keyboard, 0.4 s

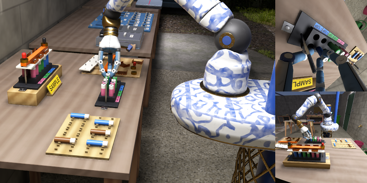R -89 490 1335, 0 88 -47, 0 -47 -88, 21, tips 0 -28 147, 11 5 150, -14 4 150. Base. Camera 557, 2 39 92, 100 -5 0

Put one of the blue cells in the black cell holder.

> a1 f1 i4 x15
